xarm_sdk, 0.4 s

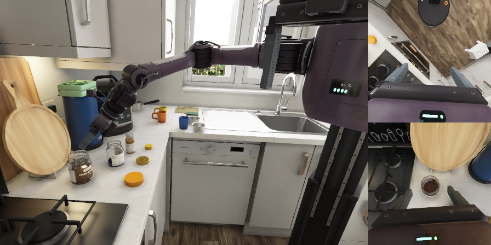R 614 -638 171, 51 -39 -77, -60 -80 0, 92. L 511 -24 444, 0 0 -100, 0 100 0, 110. Camera 801 42 477, -65 -68 -34, -73 68 4
right.set_servo_cartesian([614.4, -637.7, 171.4, -180.0, -39.8, -37.1])
right.set_gripper_position(711)
left.set_servo_cartesian([511.5, -24.3, 443.8, 179.9, -0.1, -180.0])
left.set_gripper_position(850)

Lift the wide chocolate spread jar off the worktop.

right.set_servo_cartesian([639.9, -657.1, 123.0, -180.2, -40.0, -37.0])
left.set_servo_cartesian([512.1, -24.6, 443.6, 179.9, 0.0, -180.0])
